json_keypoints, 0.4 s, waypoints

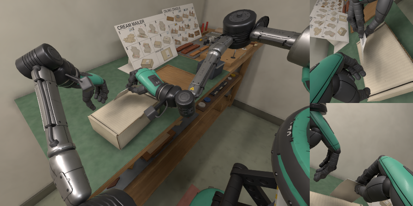R 555 -8 173, 80 1 -61, 60 -19 78, 0, tips 15 40 124, 21 49 125, 5 52 124, -12 49 121, -28 49 110. L 606 101 144, 11 2 -99, -17 99 0, 26, tips 15 -26 124, 21 -67 125, 4 -67 126, -12 -68 122, -28 -70 109. Base. Camera 213 290 477, 47 -60 -65, -79 -61 -1
{"right": {"points": [459.7, -8.8, 245.3, 549.2, -6.2, 164.8, 561.1, -10.0, 180.4], "thumb": [15.3, 39.5, 124.0], "index": [21.3, 49.0, 125.1], "middle": [4.6, 52.4, 123.9], "ring": [-11.7, 48.5, 120.9], "little": [-27.8, 48.7, 109.5]}, "left": {"points": [592.2, 98.5, 262.9, 602.0, 123.7, 143.8, 609.8, 78.8, 143.6], "thumb": [15.3, -26.4, 124.5], "index": [21.0, -66.9, 125.2], "middle": [4.1, -67.1, 125.6], "ring": [-12.3, -67.8, 121.6], "little": [-28.0, -69.7, 109.3]}, "base": [0.0, 0.0, 0.000]}

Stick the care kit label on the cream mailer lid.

{"right": {"points": [463.4, -8.1, 230.8, 552.6, -3.7, 149.9, 564.6, -6.9, 165.5], "thumb": [18.5, 53.6, 118.9], "index": [20.6, 44.1, 123.1], "middle": [4.7, 48.7, 122.0], "ring": [-11.6, 48.3, 120.8]}, "left": {"points": [590.5, 76.0, 258.7, 600.3, 101.2, 139.6, 608.1, 56.4, 139.5], "thumb": [15.4, -25.8, 123.8], "index": [20.7, -67.0, 125.3], "middle": [4.1, -67.1, 125.1], "ring": [-12.3, -67.7, 121.6], "little": [-27.9, -69.5, 109.3]}}
